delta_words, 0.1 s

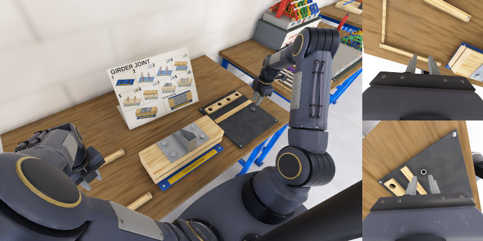R 421 690 743, 0 100 -1, 18 -1 -98, 29. L -256 589 246, 0 100 0, 62 0 78, 29. Base. Camera 760, 3 76 65, 100 -3 0

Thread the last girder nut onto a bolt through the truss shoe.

R left 1 down 27 ccw 6 L right 0 B500500500
